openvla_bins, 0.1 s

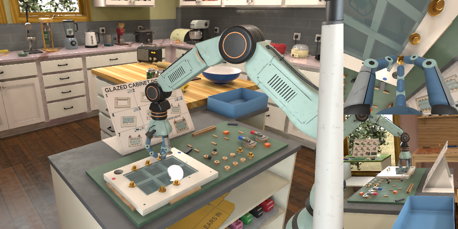R -45 153 1094, 1 95 33, -63 -25 74, 18, tips 0 -18 146, 14 8 145, -15 8 145. Base. Camera 586, 0 -94 -35

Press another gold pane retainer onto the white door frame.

128 128 128 128 128 128 41 128 128 128 128 128 128 127 128 128 128 128 128
